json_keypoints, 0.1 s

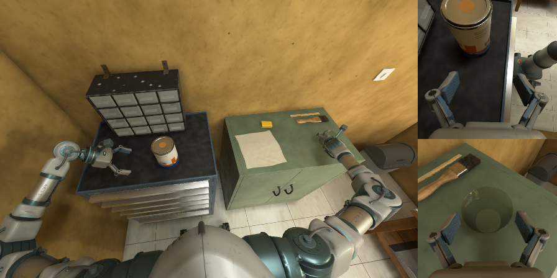R 525 -799 219, 58 -57 -58, -70 -71 0, 96. L 439 288 363, 8 -70 -71, -99 -11 -1, 96. Base. Head -8 54. Camera 65 -12 992, 58 -8 -81, -14 -99 0
{"right": {"points": [455.8, -730.3, 289.1, 566.1, -757.5, 219.4, 484.4, -839.9, 218.9]}, "left": {"points": [429.6, 371.9, 448.4, 381.8, 281.3, 363.1, 497.1, 294.0, 363.8]}, "base": [0.0, 0.0, 0.000], "head": [-0.137, 0.942]}

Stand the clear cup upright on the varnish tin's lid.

{"right": {"points": [466.7, -740.3, 278.8, 577.0, -767.7, 209.2, 495.3, -850.1, 208.9]}, "left": {"points": [429.6, 372.1, 448.2, 381.7, 281.4, 363.1, 497.0, 294.1, 363.8]}, "base": [0.0, 0.1, 0.000], "head": [-0.135, 0.942]}
